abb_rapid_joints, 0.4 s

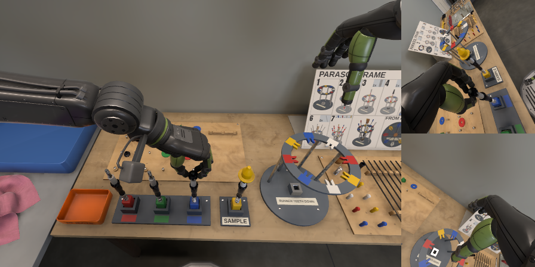R joints 107 63 -68 119 -96 98 -125, 423 -253 412, 0 0 -100, 100 0 0, 96, tips 15 -12 123, 21 106 124, 4 106 125, -13 107 122, -28 104 102. L joints 106 40 -105 129 92 -42 8, 327 17 226, 0 0 -100, -15 99 0, 15, tips 15 -31 124, 24 -63 126, 6 -59 125, -10 -43 56, -22 -41 51. Torso joints 419. Base. Head 0 49. Camera 100 -1 619, 66 0 -75, 0 -100 0
T_ROB_R: MoveAbsJ [107.2,62.7,-68.1,119.5,-95.8,98.0,-125.3], vmax, fine, tool0;
T_ROB_R: g_MoveTo 96.0;
T_ROB_R: Set_thumb [14.9,-12.0,123.1];
T_ROB_R: Set_index [21.1,105.7,124.2];
T_ROB_R: Set_middle [3.9,106.3,125.3];
T_ROB_R: Set_ring [-12.6,106.7,121.6];
T_ROB_R: Set_little [-28.2,104.4,102.2];
T_ROB_L: MoveAbsJ [105.7,40.5,-104.8,129.0,91.8,-42.1,7.7], vmax, fine, tool0;
T_ROB_L: g_MoveTo 14.8;
T_ROB_L: Set_thumb [14.9,-31.2,124.3];
T_ROB_L: Set_index [24.2,-63.4,125.6];
T_ROB_L: Set_middle [5.7,-58.7,125.3];
T_ROB_L: Set_ring [-10.4,-42.9,55.7];
T_ROB_L: Set_little [-22.0,-41.5,51.1];
Set_torso [419.0];
Set_base [0.0,0.0,0.0];
Set_head [-0.1,48.7];

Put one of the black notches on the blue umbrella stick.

T_ROB_L: MoveAbsJ [104.5,40.5,-106.5,128.9,89.3,-40.8,7.9], vmax, fine, tool0;
T_ROB_L: g_MoveTo 0.6;
T_ROB_L: Set_thumb [14.9,-32.8,124.2];
T_ROB_L: Set_index [23.9,-62.1,125.5];
T_ROB_L: Set_middle [5.8,-57.3,124.9];
T_ROB_L: Set_ring [-10.7,-42.4,55.9];
T_ROB_L: Set_little [-21.3,-40.7,51.5];
